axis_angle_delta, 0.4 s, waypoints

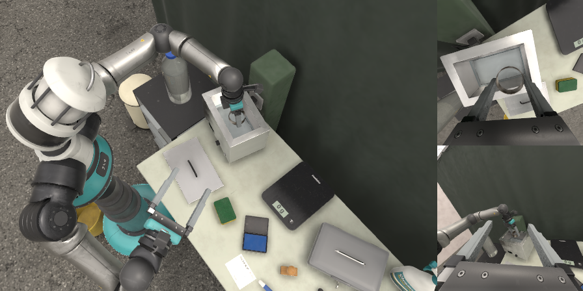R 353 -77 1250, 38 92 -7, 83 -38 -40, 80. L 452 264 981, 10 4 -99, 33 -94 0, 58. Camera 445 -304 1988, -4 41 -91, 100 8 -1

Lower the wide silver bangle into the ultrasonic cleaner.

right position: 0.0 0.0 0.0
left position: 0.9 6.0 -0.1; rotation: 0.03 -0.02 1.00 9.7; gripper: 5.6
